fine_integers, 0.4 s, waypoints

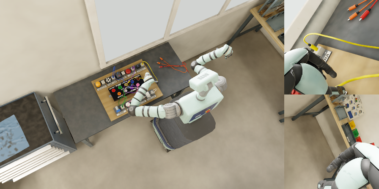R 270 -519 1059, -25 -4 -97, 17 -99 0, 11, tips 13 23 104, 13 55 105, 5 37 62. L 469 184 886, 0 1 -100, -93 38 0, 11, tips 13 -23 104, 13 -56 105, 5 -37 62. Base. Camera -154 722 2694, 26 -22 -94, -47 -88 7
26976,-51913,105925,30833,2570,-4024,1057,1301,2272,10421,1308,5526,10494,548,3652,6221,46859,18429,88622,-17500,26054,96,1065,1255,-2287,10413,1299,-5566,10534,518,-3658,6247,0,0,0

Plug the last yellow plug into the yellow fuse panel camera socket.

26957,-51964,105897,30829,2570,-4028,1080,1271,2290,10401,1255,5594,10470,545,3664,6225,46954,18606,87022,-17409,26126,79,1121,1263,-2269,10407,1302,-5532,10526,515,-3653,6251,14,6,1
